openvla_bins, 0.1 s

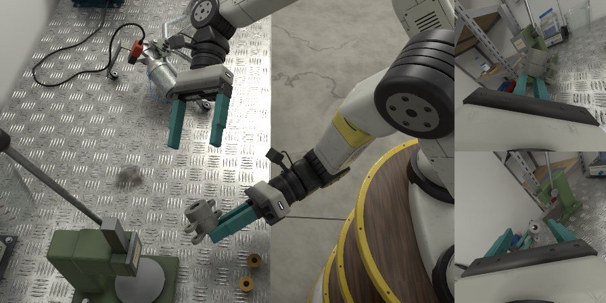R -63 -20 783, -14 95 -26, -83 4 56, 90. L -25 157 801, -86 50 -13, -23 -14 96, 18. Camera 848, -2 -60 -80

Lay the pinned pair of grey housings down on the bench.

127 117 132 128 128 128 209 129 125 134 117 136 123 1
